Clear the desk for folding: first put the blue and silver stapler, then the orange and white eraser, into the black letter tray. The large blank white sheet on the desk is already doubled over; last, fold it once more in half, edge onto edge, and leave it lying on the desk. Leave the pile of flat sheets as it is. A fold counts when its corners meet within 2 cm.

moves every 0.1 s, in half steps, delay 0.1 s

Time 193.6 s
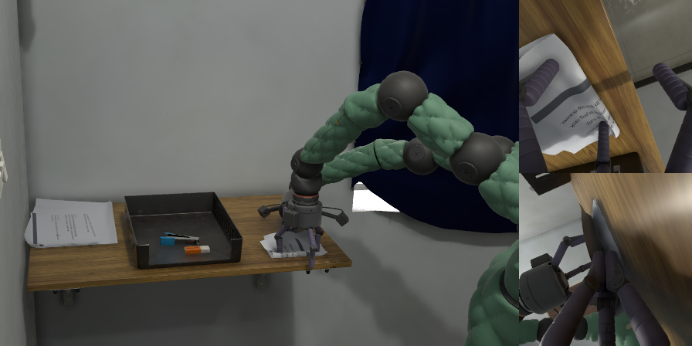C517 R524678687479536409480590540002e612625708 L534682661501600496533496406102e576567609

hold
hold
L503502497
L501500501
L501498504
L500496508
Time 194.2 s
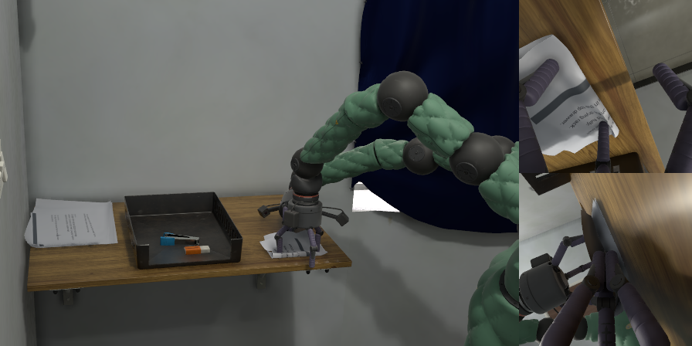C517 R524678687478536409480589540002e612625708 L534682661501600496533496406102e576567609

L500496508
L499494507
R504502496500500497500
R506496497
R504492501
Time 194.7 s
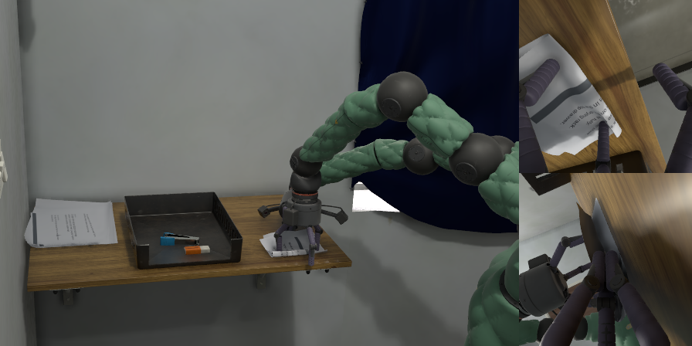C517 R524678687478536409481590540002e612625708 L534681663502600495532495405102e576567610

R506490508
R507490518501500501500
R507490530501502504500
R507492538504504507500
R509490545506506508500
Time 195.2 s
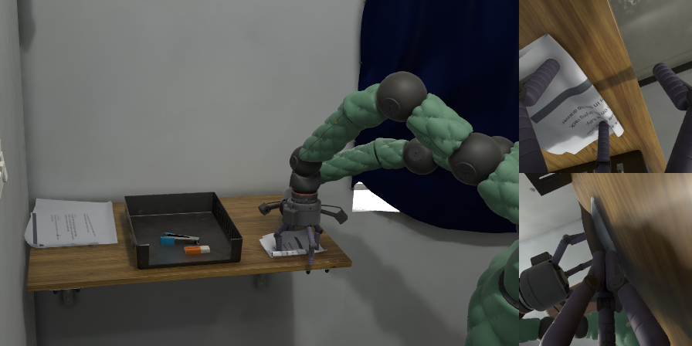C517 R525677691478536409480589540002e613625709 L534681663502600495532495405102e576567610

R508486544510508510500 L503494500
R506484540511506511500 L501492501
R506486525511504508500 L501492501
R504490513
hold
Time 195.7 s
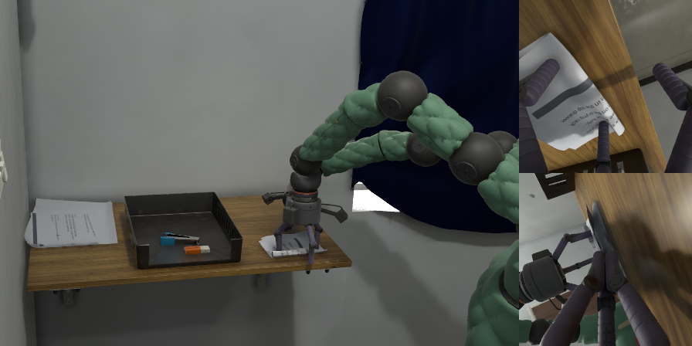C517 R525675699472540413477585547002e616621713 L534680663502600495532495405102e576567610

R503494500 L501496499
hold
hold
L503494500
L501492501
L501486501
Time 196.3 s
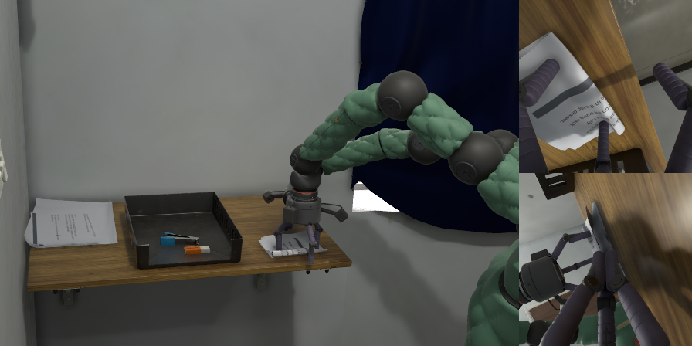C517 R525675699472541413476585548002e616619714 L534680663502600495532495405102e576567610

L501482501
L501478501
L501474501
L500468500
L500462500
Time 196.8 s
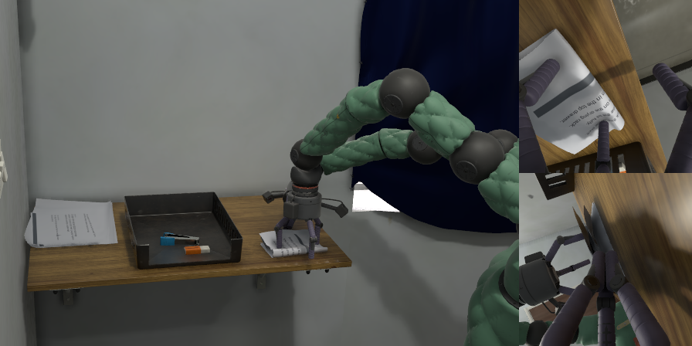C517 R525675699472541413476585548002e616619714 L534677664502600495532495405102e577565610

L501460499
L501460499
L501470499
hold
hold
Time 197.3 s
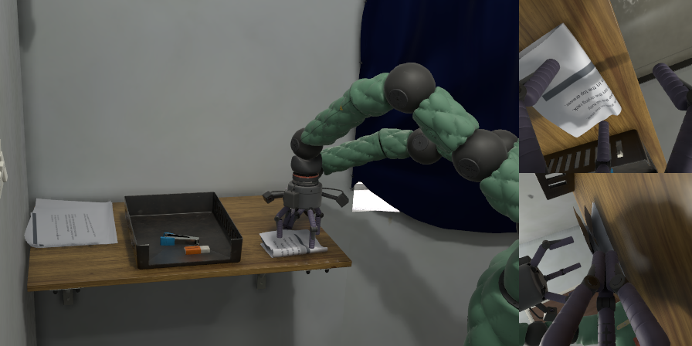C517 R525675699472541413476585548002e616620714 L533670664501600495532495405102e579562608

hold
hold
L493492499500500500476
L486490497500500500469
L480494492
L479502485
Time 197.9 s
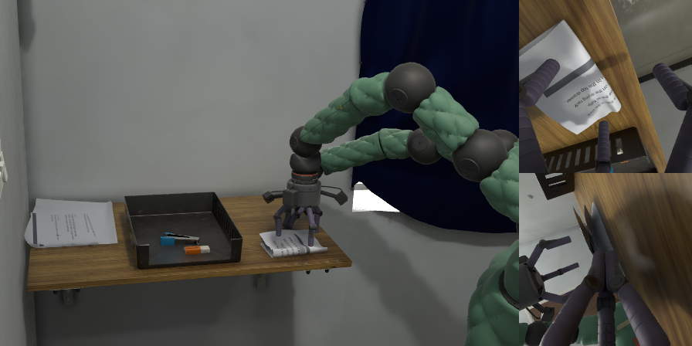C517 R525675699472541413476585548002e616620714 L532669664502600495532495405102e579562608

L480510483
L483516483
L490520487
L497522492
L500522494
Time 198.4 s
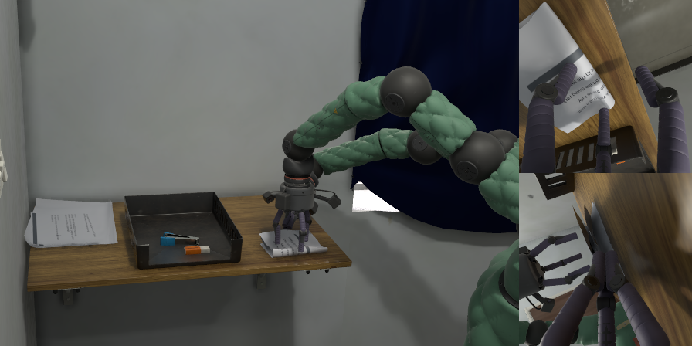C517 R525675699472541413476585548002e616619714 L528671661502600495532495405071e577565607

L501522496
L503520497
L503520497
L503516497
L503514497
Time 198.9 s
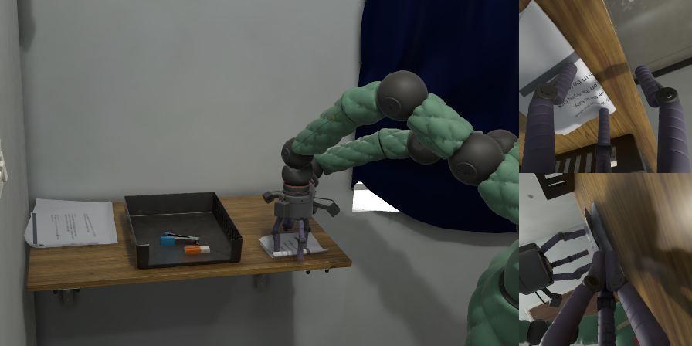C517 R525675699472541413476585548002e616619714 L528676660502600495532495405071e575567608

L501510499
L501506499
hold
hold
hold
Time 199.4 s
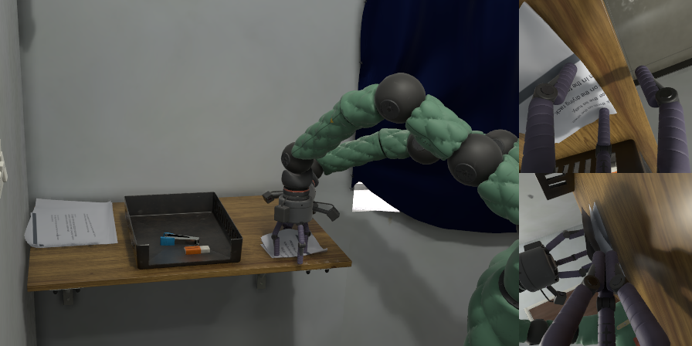C517 R525675699472541413476585548002e616620714 L528679660502600495532495405071e575568608

L501494499
L503488500
L501482501
L501478501
L501474501
L500470500
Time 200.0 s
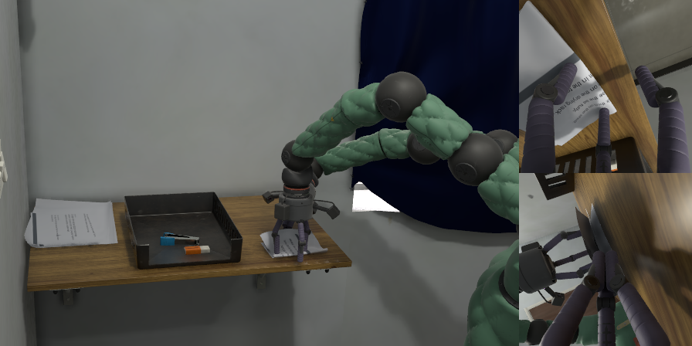C517 R525675699472541413476585548002e616620714 L528677660502600495532495405071e575567608

L500464500
L501460499
L503462500
L503468500
L503478500
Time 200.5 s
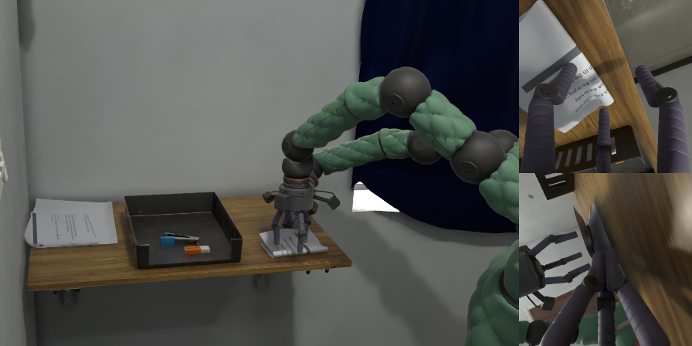C517 R525675699472541413476585548002e616620714 L528671661501600495532495405071e577564607

hold
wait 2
L501496499
hold
L503496500500500500490
L509496508501506499500
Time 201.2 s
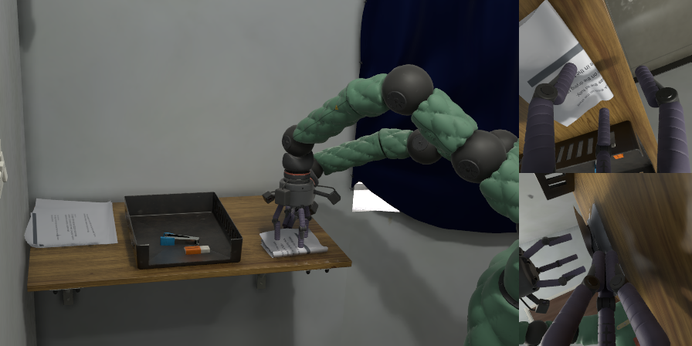C517 R525675699472541413476585548002e616620714 L528668661502600495532495405071e578563606

L516496521503514497480
L526496539506524494500
L535494553508532494470
L540494565510538493500
L543492570510542493500
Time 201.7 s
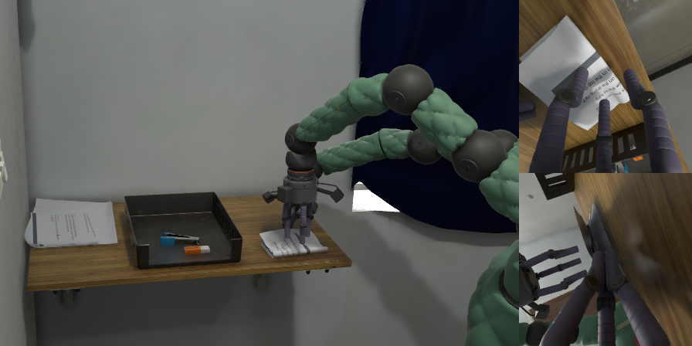C517 R525675699472541413476585548002e616620714 L532668667504600498519497402041e578563609

L546492573510544493500
L545492572510544493500
L543494567510542493500
L540500559510538493500
L532512548508528494500
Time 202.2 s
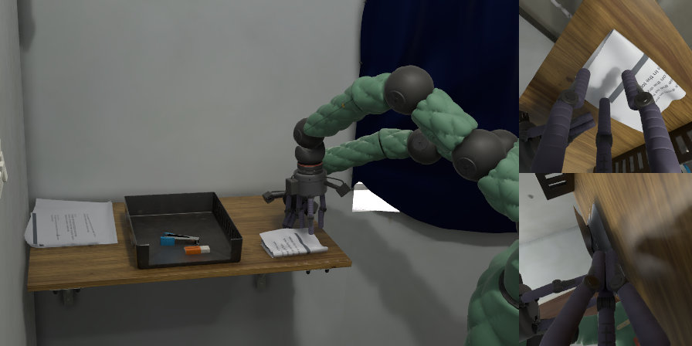C517 R525675699472541413476585548002e616619714 L540667682509600502490503401041e581565616

L526526534504518496500
L519536521
L511538511
L510538504
L506534500
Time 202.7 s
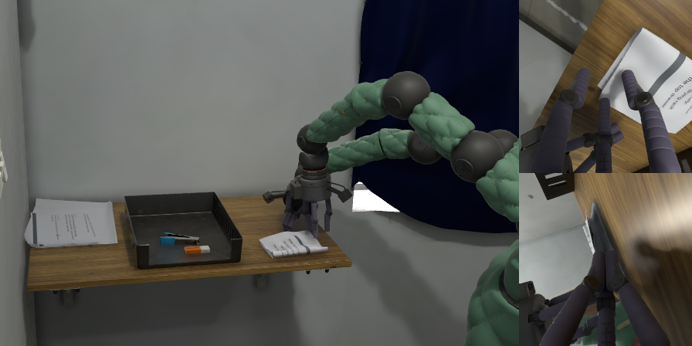C517 R525675699472541413476585548002e616619714 L544673688512599503479506402041e580569621

L504528499
L501522499
L501516499
L501512499
L501510499
